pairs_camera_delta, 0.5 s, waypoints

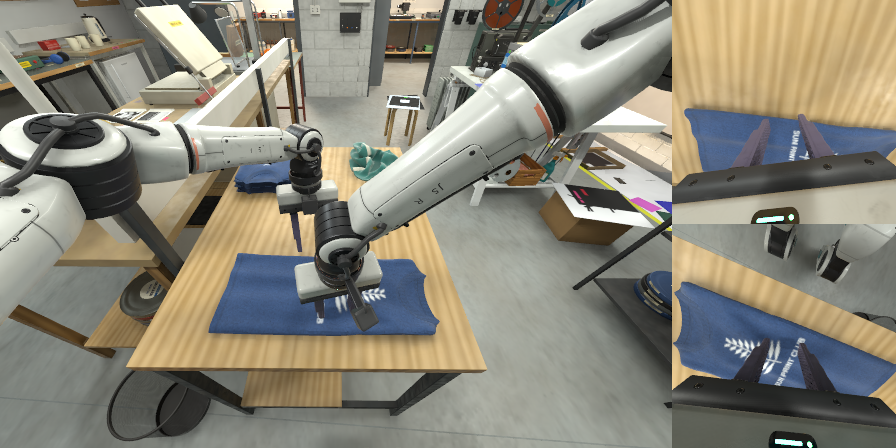R 0 173 480, -2 62 78, -97 16 -15, 53. L -62 51 600, 0 80 61, 97 -14 18, 53. Base. Head 0 45. Camera 1314, 0 -71 -71

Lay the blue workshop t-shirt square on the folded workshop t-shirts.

R: position x=-34 y=+20 z=-3 rotation rx=+1.5 ry=+10.3 rz=+11.0 grip=+3 | L: position x=+34 y=+29 z=-13 rotation rx=-0.2 ry=+11.4 rz=+9.1 grip=+3 | base forward=+0 left=+0 turn_left=+0.0
